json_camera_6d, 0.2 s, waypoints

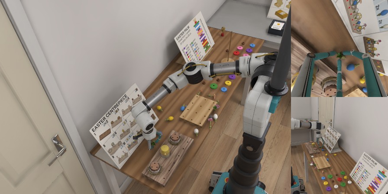R 44 275 1660, 15 51 85, 12 -86 50, 28, tips 0 -20 200, 18 10 200, -18 10 200. Base. Camera 1388, -10 -70 -70
{"arm": {"position": [0.044, 0.275, 1.660], "rotation": [-0.981, -0.030, 0.194, 0.124, -0.860, 0.495], "gripper": 0.028, "thumb": [0.000, -0.020, 0.200], "index": [0.018, 0.010, 0.200], "middle": [-0.018, 0.010, 0.200]}, "base": [0.000, 0.000, 0.000]}

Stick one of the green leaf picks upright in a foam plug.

{"arm": {"position": [0.045, 0.277, 1.663], "rotation": [-0.980, -0.029, 0.195, 0.124, -0.859, 0.496], "gripper": 0.028, "thumb": [0.000, -0.020, 0.200], "index": [0.018, 0.010, 0.200], "middle": [-0.018, 0.010, 0.200]}, "base": [0.000, 0.000, 0.000]}
